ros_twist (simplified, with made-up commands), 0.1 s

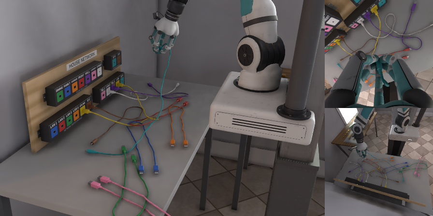R 506 -313 273, 33 3 -94, -94 -6 -33, 7, tips 0 -16 145, 13 -1 146, 6 8 144, -6 8 143, -9 -3 146. Base. Camera -9 1155 707, 29 -86 -41, -94 -33 3

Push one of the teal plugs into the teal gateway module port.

twist: {linear: {x: 0.130, y: -0.194, z: -0.173}, angular: {x: 0.03, y: -0.50, z: 0.01}}
gripper: {position: 0.010}
thumb: {thumb_x: 0.000, thumb_y: 0.000, thumb_z: 0.000}
index: {index_x: 0.000, index_y: 0.000, index_z: 0.000}
middle: {middle_x: 0.000, middle_y: 0.000, middle_z: 0.000}
ring: {ring_x: 0.000, ring_y: 0.000, ring_z: 0.000}
little: {little_x: 0.000, little_y: 0.000, little_z: 0.000}
cmd_vel: {linear: {x: 0.000, y: 0.000}, angular: {z: 0.00}}
